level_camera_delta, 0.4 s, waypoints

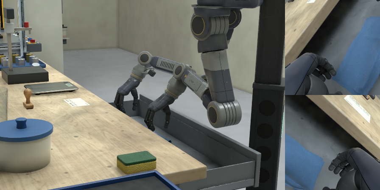R -55 567 2015, 8 100 5, -88 9 -46, 37, tips 15 21 124, 21 72 125, 4 73 125, -12 73 121, -27 75 109. L 75 566 1768, 10 100 0, 99 -10 3, 36, tips 15 -21 124, 21 -73 125, 4 -72 125, -13 -73 122, -27 -75 110. Camera 1401, 0 24 97, 100 -1 0

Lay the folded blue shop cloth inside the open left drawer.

R460440481496503508501t500500500i500500500m500500500r499500500 L453441477500497509501t500500500i500501501m500500500r500500500l500500500
